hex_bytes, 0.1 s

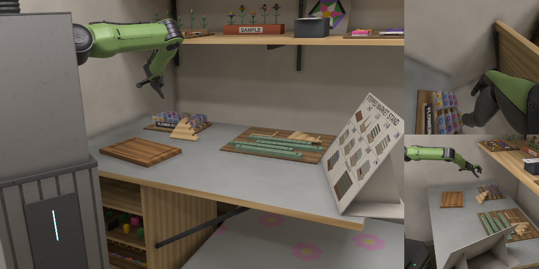R -209 361 1831, 28 84 47, -34 -37 86, 30, tips 15 16 124, 15 78 125, 6 43 74, -10 41 66. Base. Camera 559, -1 30 95, 100 3 0

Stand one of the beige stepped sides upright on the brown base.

8387CC86C800800800AFC800800800800800800800800800800800800800800800
